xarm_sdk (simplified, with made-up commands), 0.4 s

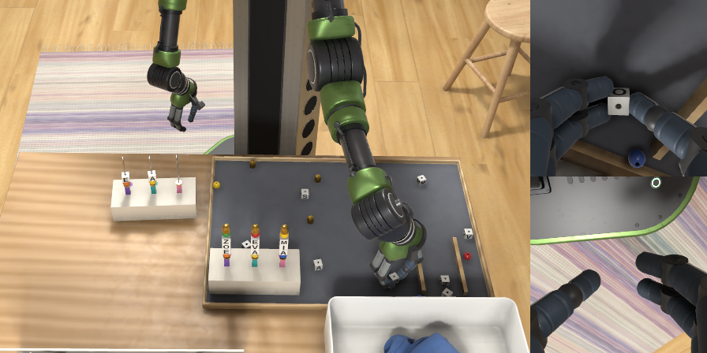R 73 -198 506, 0 -1 -100, 100 0 0, 27, tips 0 -23 145, 12 22 147, -12 22 147. L 394 698 845, 0 0 -100, -88 47 0, 10, tips 0 15 145, 12 -13 147, -12 -12 146. Base. Camera 1283 1043 2102, -54 -42 -73, -63 78 2
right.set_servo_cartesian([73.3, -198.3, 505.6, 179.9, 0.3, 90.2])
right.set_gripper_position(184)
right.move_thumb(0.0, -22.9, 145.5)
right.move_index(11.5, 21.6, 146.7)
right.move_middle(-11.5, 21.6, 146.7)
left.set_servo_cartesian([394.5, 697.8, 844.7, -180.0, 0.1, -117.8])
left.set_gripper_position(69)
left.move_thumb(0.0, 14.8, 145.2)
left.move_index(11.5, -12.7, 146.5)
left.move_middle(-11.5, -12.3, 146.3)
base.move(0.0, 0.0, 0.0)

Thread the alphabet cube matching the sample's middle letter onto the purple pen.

right.set_gripper_position(183)
right.move_thumb(0.0, -23.1, 145.6)
right.move_index(11.5, 21.2, 147.1)
right.move_middle(-11.5, 21.2, 147.1)
left.set_servo_cartesian([406.8, 667.3, 877.4, -179.9, 0.0, -124.0])
left.set_gripper_position(0)
left.move_thumb(0.0, 6.3, 142.1)
left.move_index(11.5, -6.8, 144.3)
left.move_middle(-11.5, -6.2, 144.0)
base.move(-0.1, -0.2, 0.0)
